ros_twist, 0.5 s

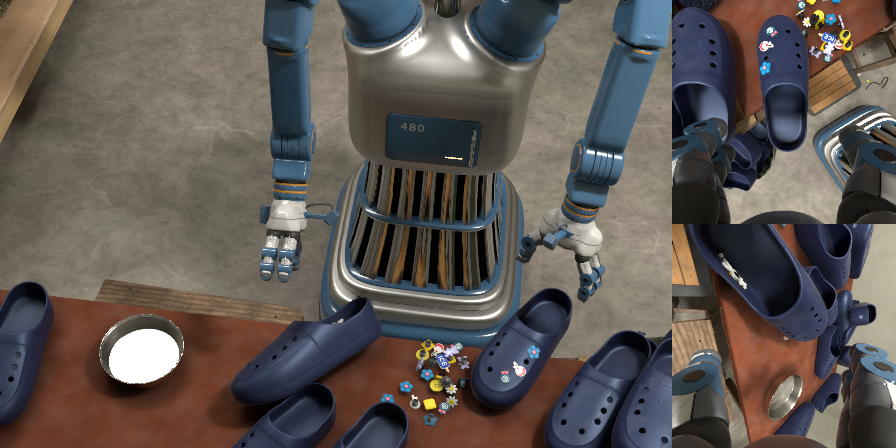R 538 -226 165, 69 3 -72, 72 -7 69, 115, tips 0 -71 116, 15 71 118, -15 71 117. L 488 244 176, 31 -15 -94, -50 -86 -3, 103, tips 0 64 116, 15 -62 118, -16 -62 118. Camera 1666 46 1613, -65 -10 -76, -15 99 -1

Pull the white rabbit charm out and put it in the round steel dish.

right_twist: {linear: {x: 0.035, y: 0.069, z: -0.071}, angular: {x: -0.52, y: -0.21, z: 1.12}}
right_gripper: {position: 0.115}
right_thumb: {thumb_x: 0.000, thumb_y: 0.000, thumb_z: 0.000}
right_index: {index_x: 0.000, index_y: 0.000, index_z: 0.000}
right_middle: {middle_x: 0.000, middle_y: 0.000, middle_z: 0.000}
left_twist: {linear: {x: 0.000, y: 0.000, z: 0.000}, angular: {x: 0.00, y: 0.00, z: 0.00}}
left_gripper: {position: 0.104}
left_thumb: {thumb_x: 0.000, thumb_y: 0.000, thumb_z: 0.000}
left_index: {index_x: 0.000, index_y: 0.000, index_z: 0.000}
left_middle: {middle_x: 0.000, middle_y: 0.000, middle_z: 0.000}
